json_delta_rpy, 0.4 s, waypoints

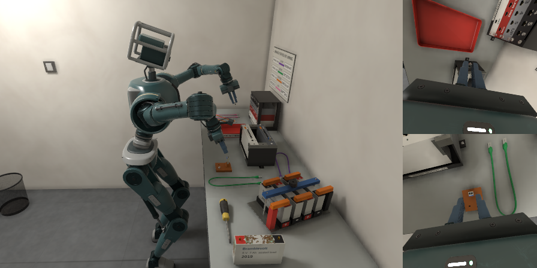R 388 -158 114, 42 1 -91, 4 -100 0, 28. L 481 224 237, 37 -1 -93, 93 4 37, 9. Base. Camera 250 -1205 712, 2 90 -44, 100 -2 0

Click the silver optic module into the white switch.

{"right": {"position": {"x": 16.2, "y": -1.5, "z": -41.5}, "rotation": {"roll": 0.2, "pitch": 0.2, "yaw": -1.6}}, "left": {"grip": 0.00}, "base": {"forward": -0.1, "left": 0.0, "turn_left": 0.0}}
